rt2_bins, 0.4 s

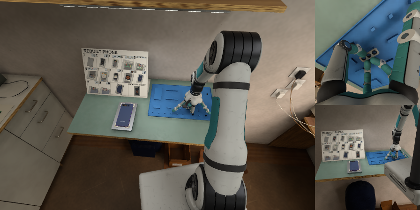R 555 -136 21, 0 0 -100, 97 -25 0, 16, tips 0 -17 132, 109 -36 133, 9 13 132, -9 13 132, -109 -36 133. Base. Camera 16 173 817, 60 -10 -80, -17 -99 0

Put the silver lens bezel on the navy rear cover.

0 129 134 133 128 128 128 230 128 128 128 128 128 128 129 128 129 128 128 128 128 128 128 128 128 128
